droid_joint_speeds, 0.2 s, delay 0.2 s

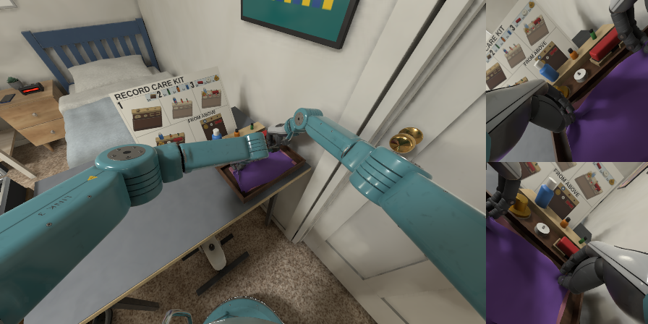R joints 74 10 -63 32 72 -46 -23, 695 -127 41, 1 0 -100, 81 58 1, 0, tips 16 41 123, 22 54 125, 5 52 124. L joints 78 -2 -94 61 38 -86 106, 586 20 37, 0 0 -100, -81 -59 0, 0, tips 16 -43 121, 22 -57 124, 5 -54 123. Torso joints 286. Base. Head 0 49. Camera 155 0 559, 66 0 -75, 0 -100 0

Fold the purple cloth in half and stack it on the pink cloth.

[0.00, 0.00, 0.00, 0.00, 0.00, 0.00, 0.00, 0.81, -0.002, -0.066, 0.010, 0.001, 0.053, 0.005, 0.000, 0.039, 0.002, 0.00, 0.00, 0.00, 0.00, 0.00, 0.00, 0.00, 0.81, -0.002, 0.061, 0.015, 0.002, -0.040, 0.010, 0.004, -0.032, 0.006, 0.000, 0.000, 0.000, 0.00, 0.00, 0.00]
